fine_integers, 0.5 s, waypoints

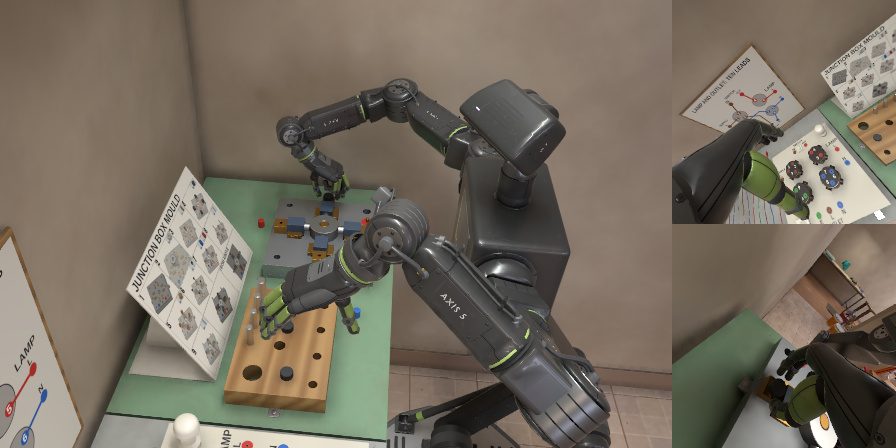R 408 -427 93, 1 1 -100, -100 -4 -1, 35, tips 15 22 124, 24 72 125, 6 72 125, -10 40 66, -21 39 60. L 353 389 471, 0 0 -100, -100 0 0, 96, tips 15 12 123, 21 -106 124, 4 -106 125, -13 -107 122, -28 -104 102. Base. Camera 278 1019 1173, 6 -77 -63, -99 -10 3
40765,-42677,9337,-22511,21703,8,3506,1485,2189,12383,2395,7151,12543,606,7240,12502,-966,3976,6598,-2129,3905,5982,35256,38911,47081,22207,-22192,0,9600,1504,1195,12310,2111,-10563,12425,402,-10617,12531,-1256,-10692,12153,-2815,-10435,10223,0,0,0

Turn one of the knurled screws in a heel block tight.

40643,-42747,9345,-30697,6770,-32,3550,1471,2203,12382,2393,7151,12540,605,7246,12498,-968,3991,6542,-2110,3905,5997,35237,38955,47086,22202,-22188,3,9600,1502,1194,12310,2112,-10563,12425,402,-10616,12531,-1257,-10692,12153,-2816,-10435,10224,-1,6,4
